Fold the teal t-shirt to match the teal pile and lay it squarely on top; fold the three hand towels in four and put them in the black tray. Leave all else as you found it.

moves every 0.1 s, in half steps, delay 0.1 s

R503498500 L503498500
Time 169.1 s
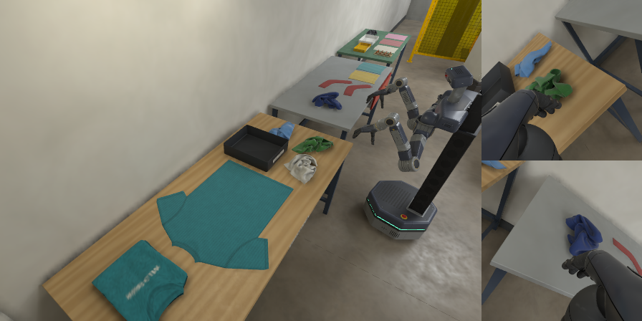C540 R758747712500600500430500571096t515488623i521606624m504606625r487607622l472604602e808749650 L704757610500600500570500429096t515512623i521394624m504394625r487393622l472396602e756764557

R503496500 L503496500
R503490500e500492500 L503488500e500492500
R503480500e500482500 L503478500e500482500
R503470500e500472500 L503470500e502472501
R504464501e500464500 L504462501e502464501
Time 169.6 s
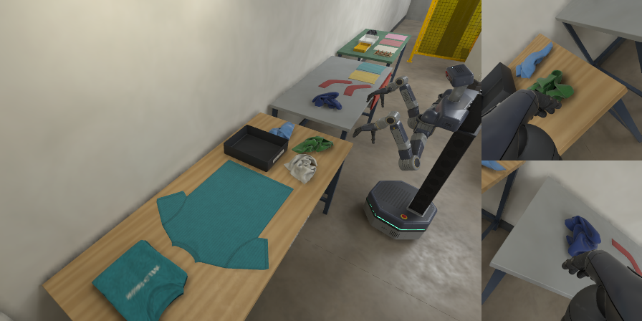C540 R758744712500600500430500571096t515488623i521606624m504606625r487607622l472604602e808747650 L704753610500600500570500429096t515512623i521394624m504394625r487393622l472396602e756762557

R504456501e500456500 L504456501e500458500
R503448500e499452502 L503448500e496454499
R503450500e499454502 L503450500e496454499
R503458500e499460502 L503456500e497460500
R503464500e500464500 L503462500e500464500
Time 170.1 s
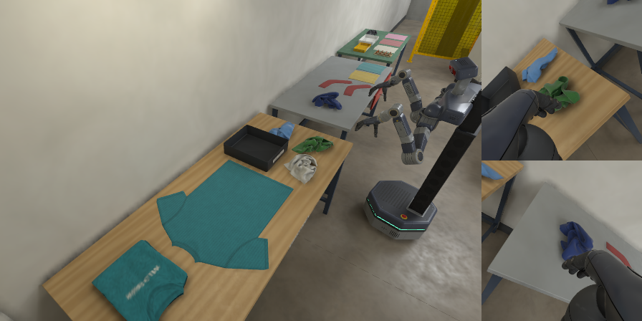C540 R758732712500600500430500571096t515488623i521606624m504606625r487607622l472604602e808735650 L704741610500600500570500429096t515512623i521394624m504394625r487393622l472396602e755750556

R503462500e500464500 L502462501e500464500
R503462500e500464500 L502462501e500464500
R504462501e500464500 L503462500e500464500
R504462501e500464500 L504462501e502466501
R503460500e500460500 L504458501e502462501
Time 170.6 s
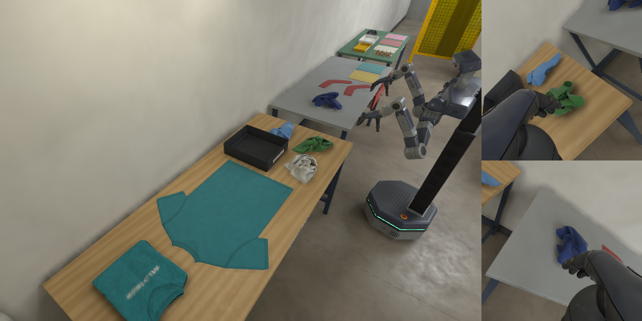C540 R758722712500600500430500571096t515488623i521606624m504606625r487607622l472604602e808725650 L704731610500600500570500429096t515512623i521394624m504394625r487393622l472396602e755740556

R502458501e500458500 L503456500e500458500
R503458500e500460500 L503458500e500462500
R504458501e500460500 L503458500e500462500
R504460501e500462500 L503460500e500462500
R503462500e500464500 L504462501e500464500
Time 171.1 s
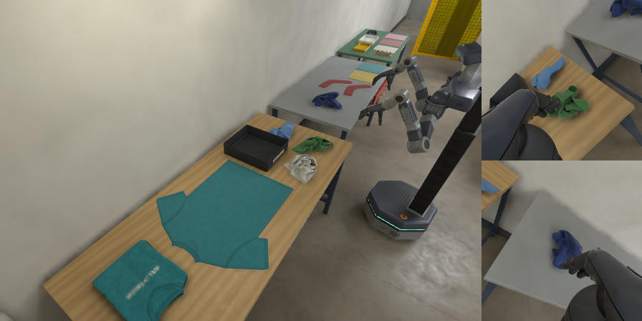C540 R758711712500600500430500571096t515488623i521606624m504606625r487607622l472604602e808713650 L704720610500600500570500429096t515512623i521394624m504394625r487393622l472396602e755728557

R503464500e500466500 L504464501e502466501
R503458500e500460500 L503458500e500460500
R504458501e500460500 L503456500e500460500
R504458501e500460500 L503456500e500460500
R504458501e500460500 L504458501e500460500
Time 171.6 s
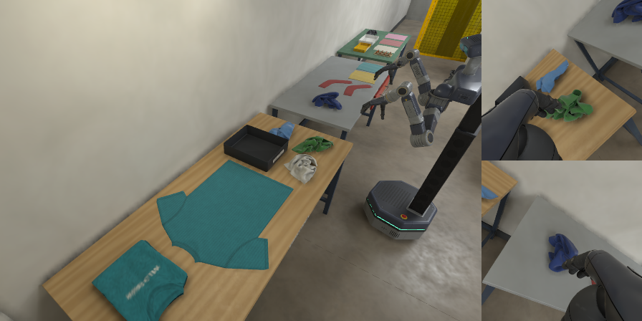C540 R758699712500600500430500571096t515488623i521606624m504606625r487607622l472604602e808703650 L704708610500600500570500429096t515512623i521394624m504394625r487393622l472396602e755717556

R503460500e500460500 L504460501e500462500
R503462500e501462498 L503462500e500464500
R503464500e500464500 L503462500e500466500
R503466500e500466500 L503464500e502466501
R504470501e504470498 L504470501e504470501
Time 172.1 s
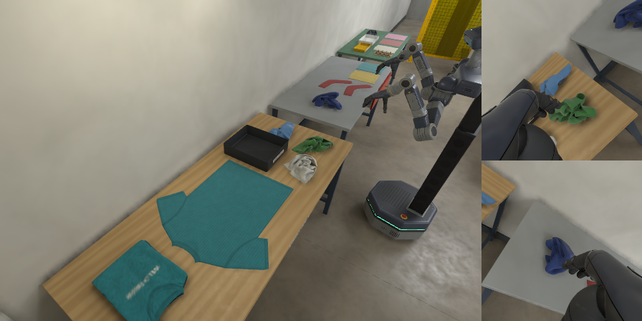C540 R758689712500600500430500571096t515488623i521606624m504606625r487607622l472604602e808692650 L704699610500600500570500429096t515512623i521394624m504394625r487393622l472396602e755707556

R504478501e502478497 L504480501e504480501
L503488500e502490501
L503494500
hold
hold
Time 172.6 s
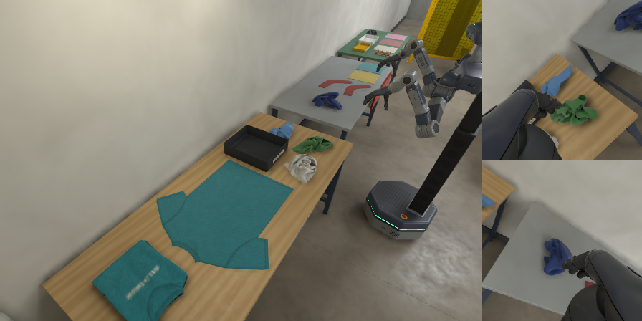C540 R758685712500600500430500571096t515488623i521606624m504606625r487607622l472604602e808687649 L704694610500600500570500429096t515512623i521394624m504394625r487393622l472396602e756702557

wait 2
B500501500
B500504500
B500507501
B500509501
B499511501
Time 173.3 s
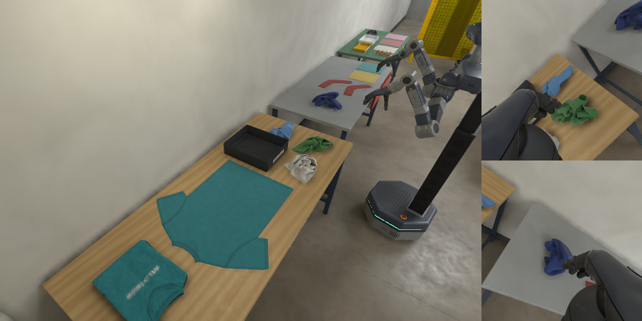C540 R757685711500600500430500571096t515488623i521606624m504606625r487607622l472604602e807687648 L703694609500600500570500429096t515512623i521394624m504394625r487393622l472396602e755702555

B499513501
B499516501
B500518501
R503498500 B500520502
B499523502
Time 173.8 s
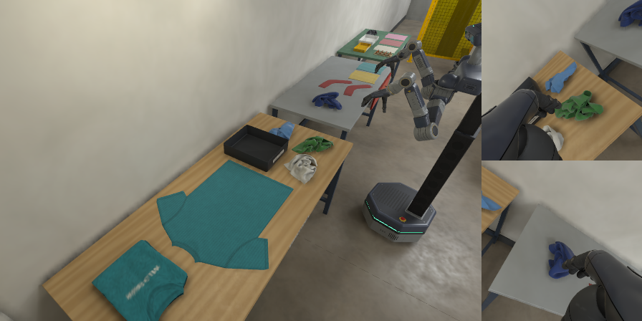C540 R751685705500600500429500571096t515488623i521606624m504606625r487607622l472604602e802687642 L698694602500600500571500429096t515512623i521394624m504394625r487393622l472396602e750702549

B499526502
B499527502
B499529503
B499532503
B499534503
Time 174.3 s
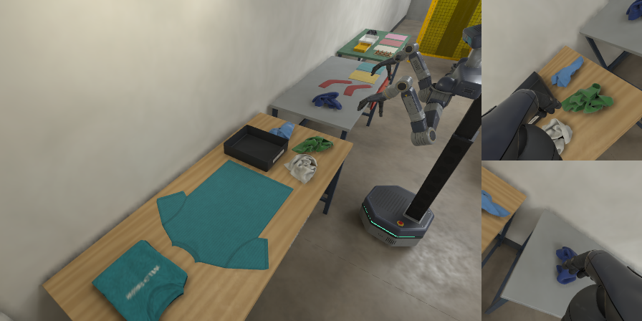C540 R740685693500600500429500570096t515488623i521606624m504606625r487607622l472604602e792687631 L688694590500600500571500430096t515512623i521394624m504394625r487393622l472396602e741702538

B498536503
B498538503
B499540503
B499541503
B498543503
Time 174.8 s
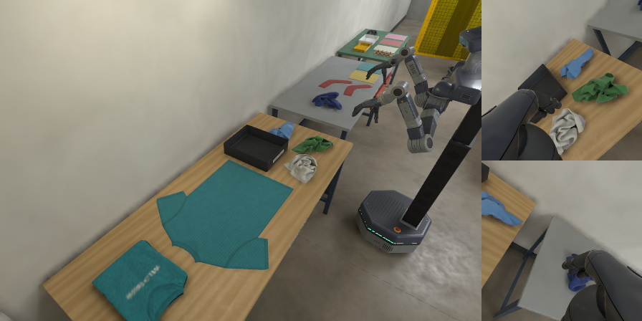C540 R726685677500600500428500569096t515488623i521606624m504606625r487607622l472604602e778687616 L675694573500600500572500431096t515512623i521394624m504394625r487393622l472396602e728702522

B498545504
B498547504
B499548504
B499550504
B498551504
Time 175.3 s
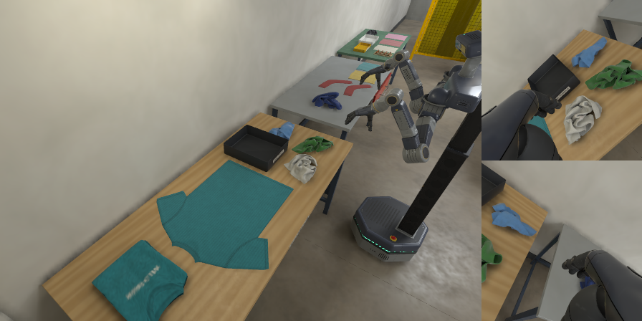C540 R708685657500600500427500568096t515488623i521606624m504606625r487607622l472604602e761687596 L659694552500600500573500432096t515512623i521394624m504394625r487393622l472396602e712702501

B498553504
B498554505
B498555505
B497556505
B497557505
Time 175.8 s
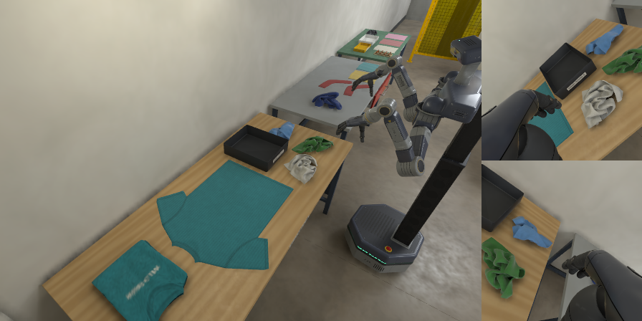C540 R687685633500600500426500567096t515488623i521606624m504606625r487607622l472604602e741687573 L640694527500600500574500433096t515512623i521394624m504394625r487393622l472396602e694702477

B498558505
B498559504
B498560504
B498560505
B498561505
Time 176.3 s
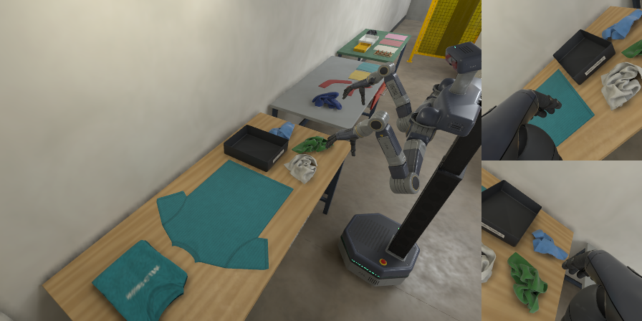C540 R665685606500600500425500566096t515488623i521606624m504606625r487607622l472604602e720687547 L620694500500600500576500434096t515512623i521394624m504394625r487393622l472396602e675702450

B497562505
B497562505
B498562505
B498562505
B498562506
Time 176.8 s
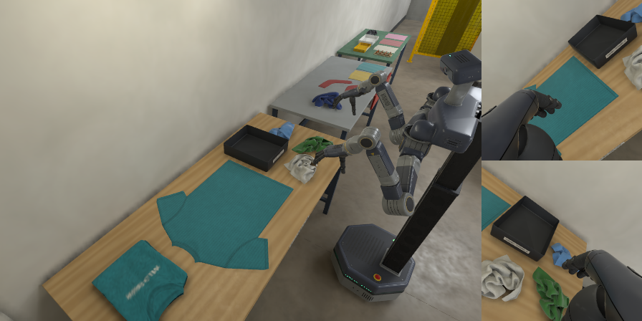C540 R645685580500600500423500564096t515488623i521606624m504606625r487607622l472604602e699687519 L601694473500600500577500436096t515512623i521394624m504394625r487393622l472396602e655702422

B498562506
B497562505
B497562505
B498562505
B498561505
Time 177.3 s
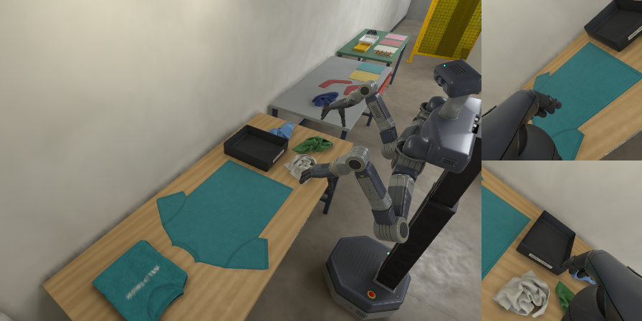C540 R620685547500600500422500563096t515488623i521606624m504606625r487607622l472604602e677687491 L579694439500600500578500438096t515512623i521394624m504394625r487393622l472396602e636702392

B497560505
B497560505
B498560505
B498559505
B498558504
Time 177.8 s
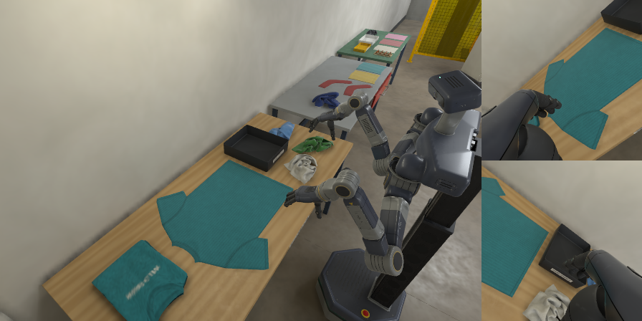C540 R599685518500600500421500561096t515488623i521606624m504606625r487607622l472604602e657687463 L560694409500600500579500439096t515512623i521394624m504394625r487393622l472396602e618702363

B498557504
B498556505
B498554505
B498553504
B498552504
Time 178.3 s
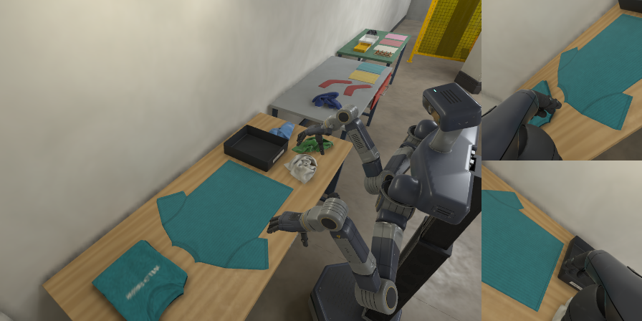C540 R581685493500600500420500560096t515488623i521606624m504606625r487607622l472604602e639687436 L544694384500600500580500440096t515512623i521394624m504394625r487393622l472396602e601702336

B498551504
B498549504
B498548504
B498546504
L504498501 B499544504
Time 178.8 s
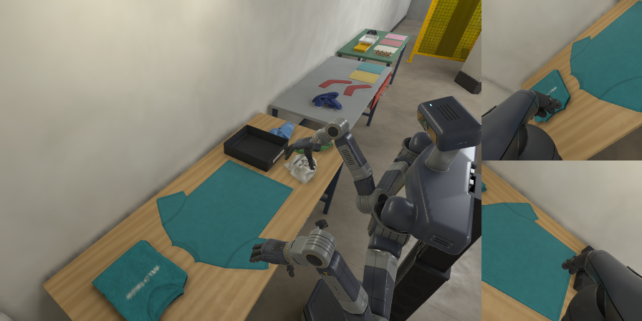C540 R563685465500600500419500558096t515488623i521606624m504606625r487607622l472604602e623687412 L527694355500600500581500442096t515512623i521394624m504394625r487393622l472396602e587702312

B499543504
B498541503
B498539503
B499537503
B499535503
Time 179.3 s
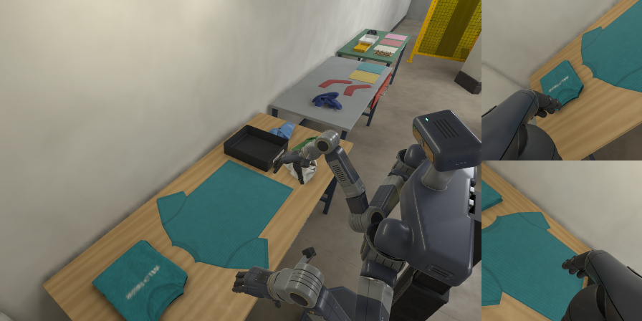C540 R550685446500600500418500557096t515488623i521606624m504606625r487607622l472604602e610687392 L516694336500600500582500443096t515512623i521394624m504394625r487393622l472396602e576702291

B499533503
B499531503
B499529502
B499527502
B499524502
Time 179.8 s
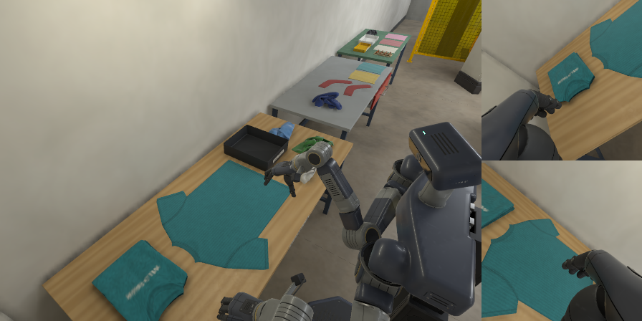C540 R538685428500600500417500556096t515488623i521606624m504606625r487607622l472604602e600687376 L506694317500600500583500444096t515512623i521394624m504394625r487393622l472396602e567702275

B499522502
B499520501
B500517501
B500515501
B499513501
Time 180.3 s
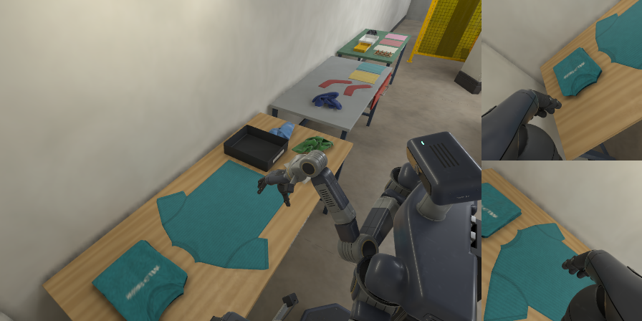C540 R532685417500600500417500556096t515488623i521606624m504606625r487607622l472604602e594687366 L500694306500600500583500444096t515512623i521394624m504394625r487393622l472396602e561702264

B499510501
B500507501
B500505501
B500503500
hold
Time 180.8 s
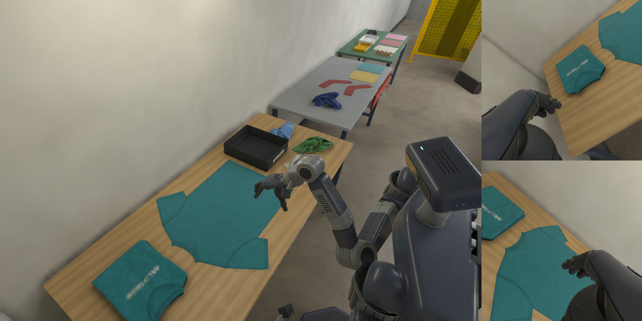C540 R529685412500600500417500555096t515488623i521606624m504606625r487607622l472604602e591687361 L497694301500600500583500445096t515512623i521394624m504394625r487393622l472396602e559702260

hold
hold
hold
hold
B501498500
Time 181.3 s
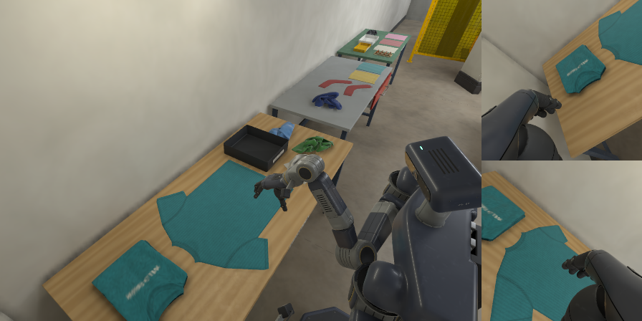C540 R529685412500600500417500556096t515488623i521606624m504606625r487607622l472604602e591687361 L497694301500600500583500445096t515512623i521394624m504394625r487393622l472396602e559702260

B506492500
B514483499
B521473499
B528465499
B533459498
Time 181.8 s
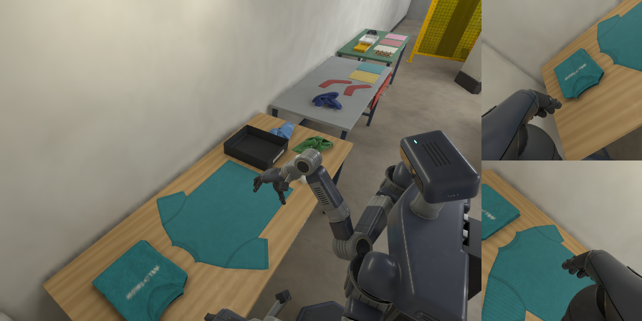C540 R528685423500600501417500556096t515488623i521606624m504606625r487607622l472604602e590687370 L497694312500600501583500445096t515512623i521394624m504394625r487393622l472396602e558702269

B536454498
B538451498
B539451498
B537452498
B535455498
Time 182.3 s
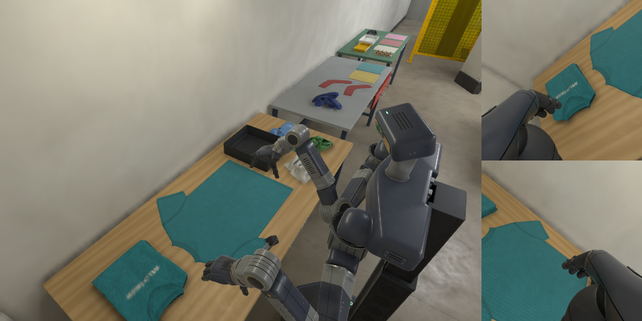C540 R526685455500600500417500556096t515488623i521606624m504606625r487607622l472604602e588687403 L493694344500600500583500444096t515512623i521394624m504394625r487393622l472396602e554702301

B531460499
B526467499
B520475499
B513484499
B506493500
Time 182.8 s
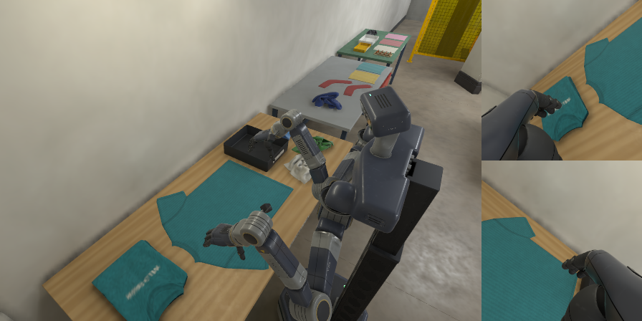C540 R525685482500600500418500557096t515488623i521606624m504606625r487607622l472604602e586687429 L492694371500600500582500443096t515512623i521394624m504394625r487393622l472396602e553702328

hold
hold
hold
hold
hold
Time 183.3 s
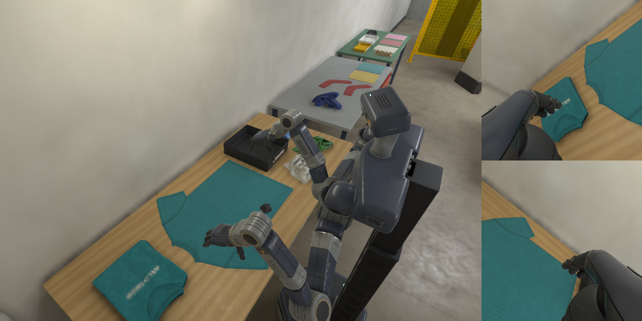C540 R525685482500600501418500557096t515488623i521606624m504606625r487607622l472604602e586687431 L491694372500600500583500444096t515512623i521394624m504394625r487393622l472396602e552702330

hold
hold
hold
hold
hold
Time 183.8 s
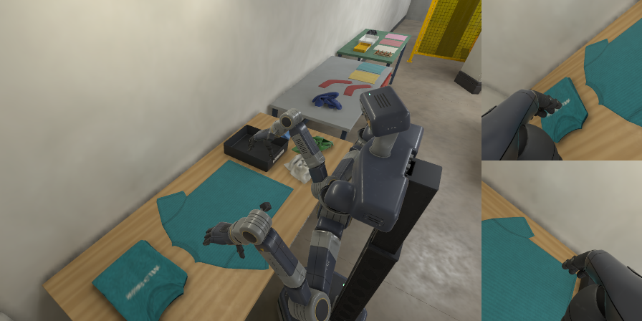C540 R525685483500600500418500557096t515488623i521606624m504606625r487607622l472604602e586687431 L491694373500600500582500443096t515512623i521394624m504394625r487393622l472396602e552702330

R503508502e499508502 L503506502e499508502
R503522502e500522500 L503520502e500522500
R503536502e500536500 L503534502e500536500
R503544500e500546500 L503546500e502546501
R503550500e503550500 L503550500e503552502
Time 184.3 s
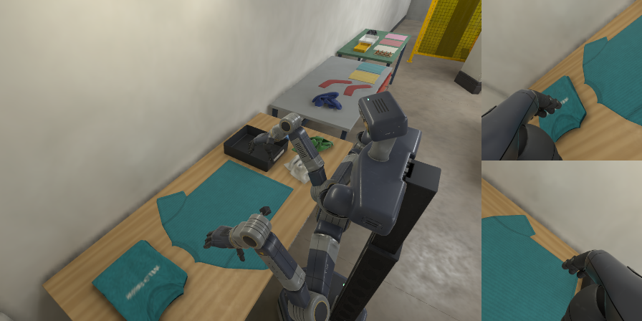C540 R525691483500600500418500557096t515488623i521606624m504606625r487607622l472604602e586691431 L491700373500600500582500443096t515512623i521394624m504394625r487393622l472396602e552707330

R504544501e501544498 L504542501e502544501
R504538501e500538500 L503538502e500540500
R504536501e499538502 L503536502e497538500
R504538501e499540502 L504538501e499540502
R503536502e499536502 L503536500e500538500
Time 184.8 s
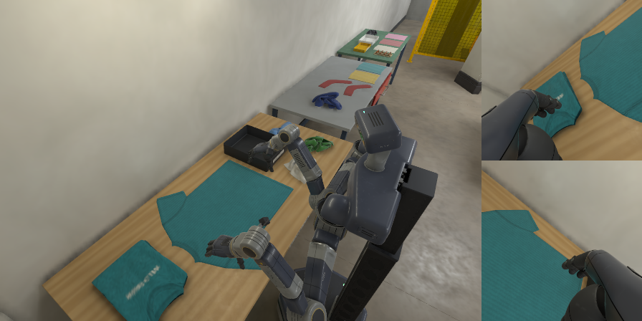C540 R525703483500600500418500557096t515488623i521606624m504606625r487607622l472604602e586704431 L491713373500600500582500443096t515512623i521394624m504394625r487393622l472396602e553719330

R502526501e497528500 L503526500e497530498
R503510500e497514500 L504510501e494514498
R504500501
hold
hold
